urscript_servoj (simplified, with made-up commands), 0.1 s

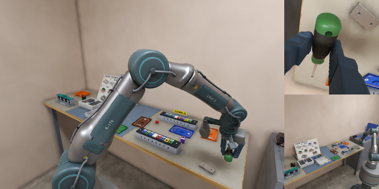R joints 57 30 94 17 44 -56, 419 -501 112, 30 -8 -95, 20 98 -2, 32. Torso joints 119. Base. Camera -278 -348 597, 89 33 -32, 34 -94 0
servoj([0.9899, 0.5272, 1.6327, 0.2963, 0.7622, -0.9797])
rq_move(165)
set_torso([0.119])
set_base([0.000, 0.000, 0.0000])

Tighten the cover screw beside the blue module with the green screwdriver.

servoj([0.9686, 0.4979, 1.5015, 0.1769, 0.9734, -1.0155])
rq_move(255)
set_base([0.000, 0.000, -0.0001])
